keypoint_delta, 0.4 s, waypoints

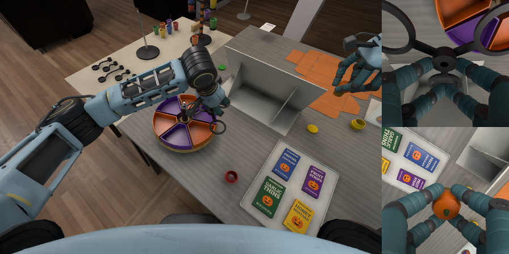R 420 307 329, 0 100 0, 15 0 99, 6, tips 20 -9 130, 19 14 130, -19 9 130, -19 -7 129. L 81 423 363, 29 91 30, -71 0 70, 20, tips 18 17 130, 19 -20 130, -19 -5 130, -19 5 130. Base. Head 0 57. Camera 657, 0 84 54, 100 0 0

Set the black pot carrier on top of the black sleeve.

R496499502503501506501501494t498520489i500469481m500471481r500526482 L437499548513501487493500506t500482492i500530485m500527482r500473482 E500500
